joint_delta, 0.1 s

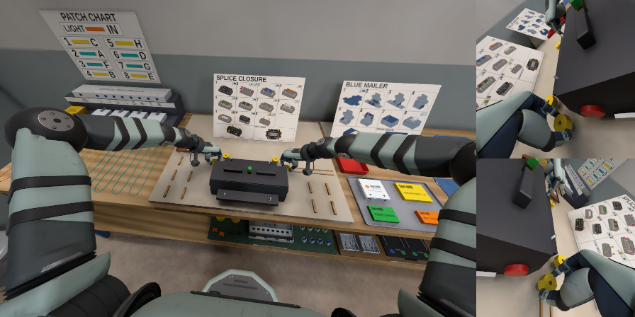R joints 122 31 31 94 10 -15 -68, 566 -154 53, 0 0 -100, 65 76 0, 13, tips 13 21 104, 12 57 105, 6 37 53, -9 36 47. L joints 123 30 28 93 6 -15 -68, 568 158 51, 1 0 -100, -64 77 -1, 13, tips 12 -23 104, 13 -58 105, 5 -38 53, -8 -36 47. Torso joints 675. Base. Head 6 49. Camera 132 8 585, 65 7 -75, 10 -99 0

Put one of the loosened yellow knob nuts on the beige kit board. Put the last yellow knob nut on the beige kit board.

R498499500499499500500499t500499500i500501500m500500500r500500500 L498500499499499500499499t500501500i500499500m500500501r500500500 B500500500
